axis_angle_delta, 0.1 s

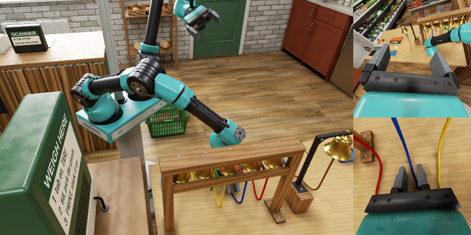R 812 -197 862, 59 -53 -61, -67 -74 0, 24. L 490 88 1325, 90 -40 -20, -44 -76 -48, 94. Camera 1001 -766 1619, -49 63 -60, 79 61 -1

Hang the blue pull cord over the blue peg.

right position: 0.0 0.0 -0.1; rotation: -0.12 0.97 0.20 0.1
